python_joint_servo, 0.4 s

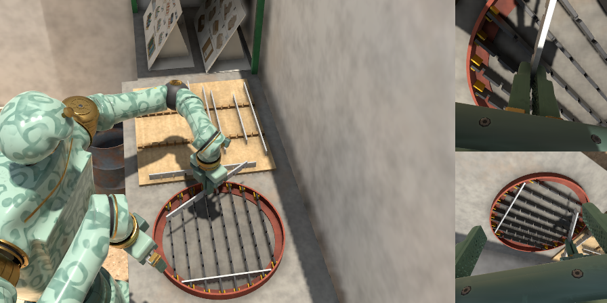R joints 131 47 -84 120 156 -106 49, 370 -129 311, 10 26 -96, -89 45 3, 110. L joints 81 49 -66 115 131 -132 -17, 445 226 100, 0 0 -100, 79 -61 0, 5. Torso joints 301. Base. Camera 613 -595 1176, -9 67 -74, 98 17 3
right.servo_j([2.289, 0.816, -1.463, 2.091, 2.725, -1.853, 0.854])
right.gripper.move(0.110)
left.servo_j([1.407, 0.859, -1.151, 2.013, 2.295, -2.296, -0.290])
left.gripper.move(0.005)
torso.move(0.301)
base.move(0.000, 0.000, 0.000)

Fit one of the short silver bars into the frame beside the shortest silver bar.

right.servo_j([2.289, 0.817, -1.462, 2.091, 2.726, -1.852, 0.853])
left.servo_j([1.437, 0.515, -1.167, 1.766, 2.256, -2.369, -0.458])
left.gripper.move(0.000)
